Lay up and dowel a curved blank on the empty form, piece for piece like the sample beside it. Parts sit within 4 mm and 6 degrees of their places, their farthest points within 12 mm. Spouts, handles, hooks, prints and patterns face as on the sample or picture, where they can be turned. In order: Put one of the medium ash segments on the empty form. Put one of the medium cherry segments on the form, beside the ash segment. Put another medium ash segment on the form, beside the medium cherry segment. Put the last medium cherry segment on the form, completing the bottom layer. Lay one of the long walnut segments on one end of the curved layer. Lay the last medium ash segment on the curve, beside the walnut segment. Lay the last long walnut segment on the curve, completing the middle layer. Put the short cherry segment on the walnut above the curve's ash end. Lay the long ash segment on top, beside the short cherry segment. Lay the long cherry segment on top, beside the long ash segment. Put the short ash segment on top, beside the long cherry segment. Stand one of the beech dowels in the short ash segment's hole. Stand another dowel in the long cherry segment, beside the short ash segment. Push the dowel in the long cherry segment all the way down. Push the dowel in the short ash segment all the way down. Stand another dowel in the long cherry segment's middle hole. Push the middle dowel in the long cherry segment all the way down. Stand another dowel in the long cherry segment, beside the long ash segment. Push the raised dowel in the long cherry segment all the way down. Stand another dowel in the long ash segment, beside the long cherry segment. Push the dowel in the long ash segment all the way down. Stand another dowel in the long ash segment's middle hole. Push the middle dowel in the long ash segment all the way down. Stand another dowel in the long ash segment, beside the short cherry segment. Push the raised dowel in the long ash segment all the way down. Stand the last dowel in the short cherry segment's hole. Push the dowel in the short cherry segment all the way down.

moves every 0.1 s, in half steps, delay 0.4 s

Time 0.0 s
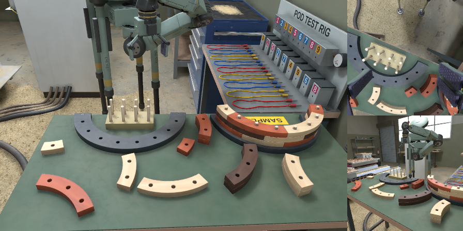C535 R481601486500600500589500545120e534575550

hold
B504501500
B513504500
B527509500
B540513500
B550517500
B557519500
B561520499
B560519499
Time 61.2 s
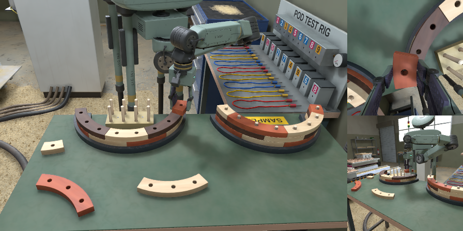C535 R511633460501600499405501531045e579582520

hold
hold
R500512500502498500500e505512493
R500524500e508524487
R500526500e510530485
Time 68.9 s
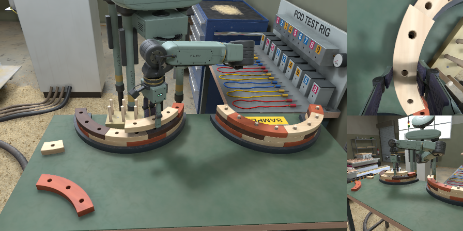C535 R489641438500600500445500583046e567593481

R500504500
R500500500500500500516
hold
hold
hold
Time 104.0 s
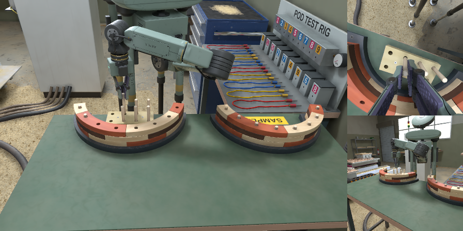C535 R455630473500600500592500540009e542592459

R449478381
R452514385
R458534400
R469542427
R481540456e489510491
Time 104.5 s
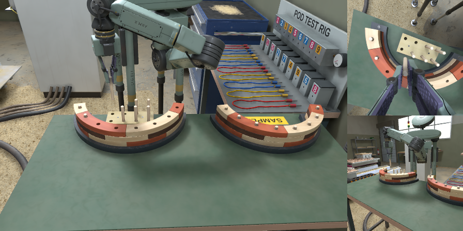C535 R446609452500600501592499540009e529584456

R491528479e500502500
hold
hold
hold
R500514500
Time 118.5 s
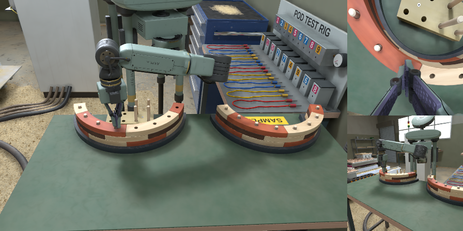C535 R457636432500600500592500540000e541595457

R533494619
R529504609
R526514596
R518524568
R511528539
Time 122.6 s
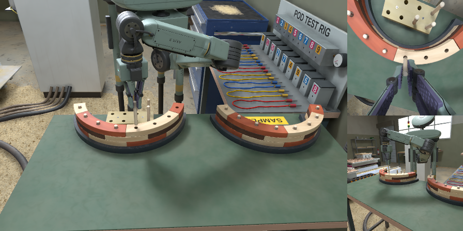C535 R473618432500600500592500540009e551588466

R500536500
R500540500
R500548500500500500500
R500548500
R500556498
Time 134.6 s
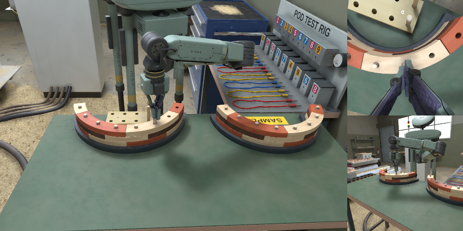C535 R490634439500600500592500540000e567594481

hold
hold
R502528500
R502534500
R502536500
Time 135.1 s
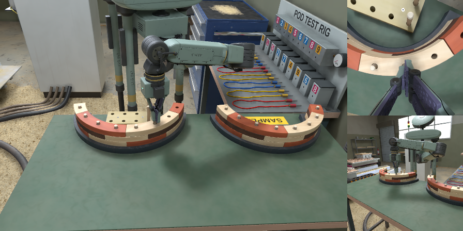C535 R490637439499600499592501540000e568595481

R502536500
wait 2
R502506500
R499478508
R487458540
R473450576500500500530e498460518
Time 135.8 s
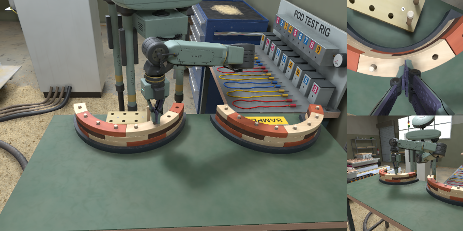C535 R490638439499600499592501540000e568596481

R466470599e501462522
R466496599
R475520574
R483530544
R492524521
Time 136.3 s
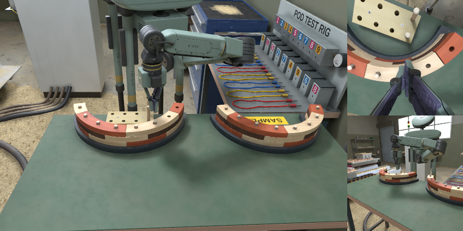C535 R485630452500600500592500540003e567589484

hold
hold
hold
R500520498
R500536500
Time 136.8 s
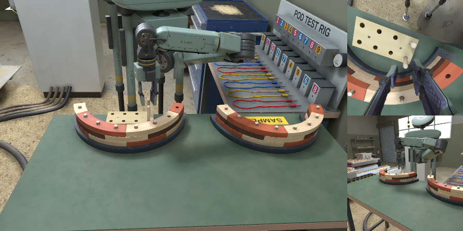C535 R481634463500600500592500540030e568588484

R500540500
R500532500
R500518500
R500508500
hold
R500500500500500500470
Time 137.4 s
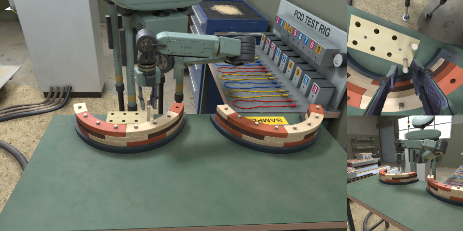C535 R481641463500600501592500540030e569592484

hold
hold
hold
hold
hold
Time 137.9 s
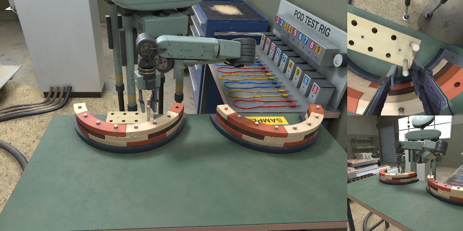C535 R481642463500600500592500540026e569592484

hold
hold
R500496500
R500472500
R502444500
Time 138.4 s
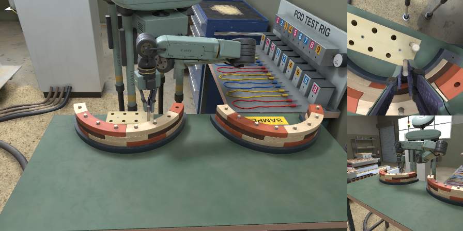C535 R481642463500600500592500540009e569592484

R511418495
R522402485
R545406472
R564422462
R573452457e521498538
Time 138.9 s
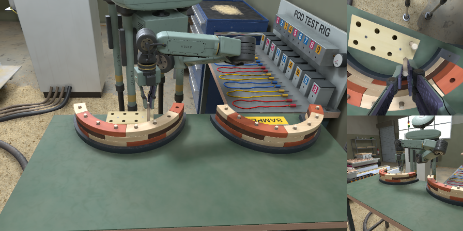C535 R482634463500600500592500540009e568588485

R571478457e520486550
R555506469e517494540
R534520480e515508520
R515520490
hold
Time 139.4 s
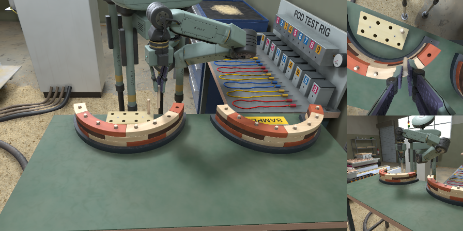C535 R495615454499600501592501540009e572586493

hold
hold
R500514500
R498528500
R500536500
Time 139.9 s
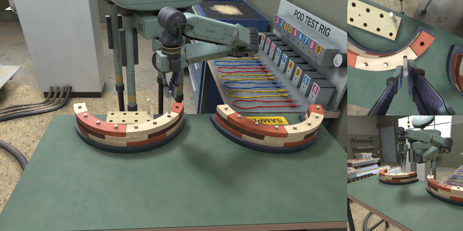C535 R502618450500600500592500540009e574587496

R500536500
R500536500
R500538500
R500538500
R500538500
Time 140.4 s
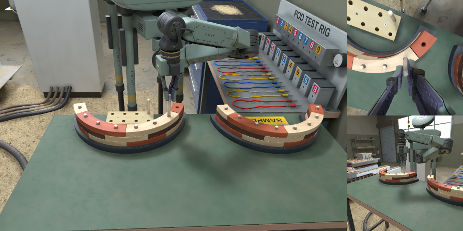C535 R502623450500600500592500540009e575590496

R500536500
R500534500
R500528500
R500528500500500500513
R500524500
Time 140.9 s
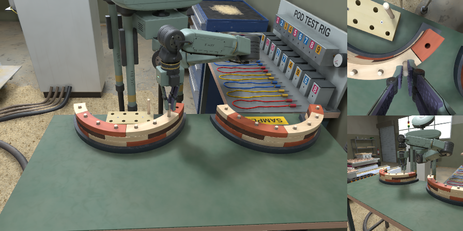C535 R502633451500600500592500540009e577595496

R500516500
hold
hold
hold
hold
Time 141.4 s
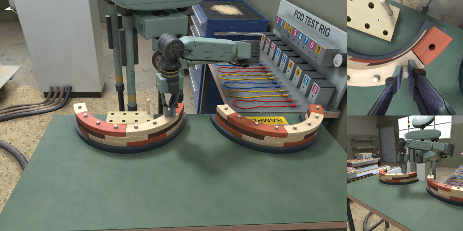C535 R502639450500600500592500540017e578598496

hold
R502462500
R504430502500500500478
R502442502
R500478502
hold
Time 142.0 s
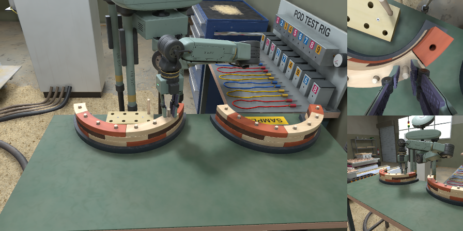C535 R502637451500600500592500540022e577597496

hold
hold
R500502500
R500512500
R500524500
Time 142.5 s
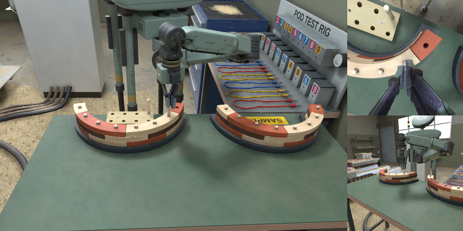C535 R502629451500600500592500540000e576593496

R500532498e504510503
R502534498
R504544500
R504550500
R502542500
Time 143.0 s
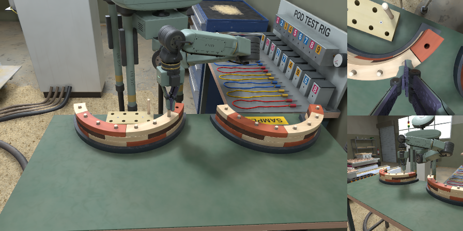C535 R502632451500600500592500540000e577595496

hold
hold
hold
R504542500
R504550500
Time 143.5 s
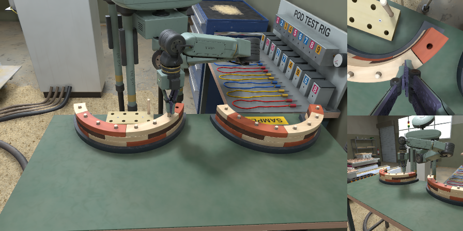C535 R502635451499600499592501540000e577596497

R504554500
R504554500
R504550500
hold
hold
R502520502
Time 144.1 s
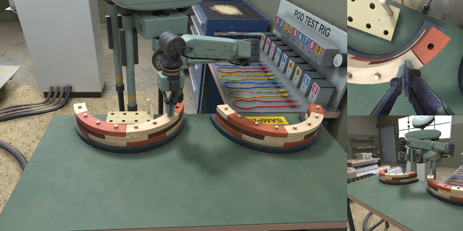C535 R502638451499600499592501540000e578598497

R498498504
R483476522
R461458545500500498524
R440460570
R427474581
